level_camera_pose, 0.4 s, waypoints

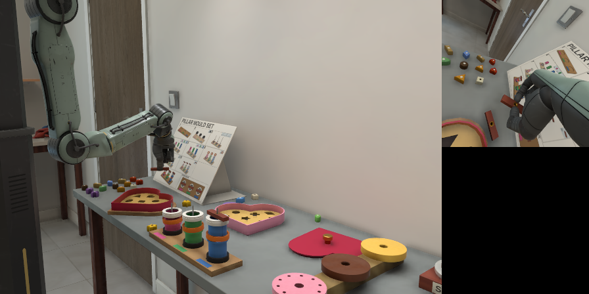R -237 370 1569, 0 100 1, -2 -1 100, 4, tips 22 39 129, 25 70 131, 8 53 78, -13 51 69. Base. Camera 1262, 0 17 98, 100 1 0
R441593642500600501498499600004t500500500i500500500m500500500r500500500 B500500500

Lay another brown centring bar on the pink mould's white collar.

R455589608500600500529500596000t500503499i501496498
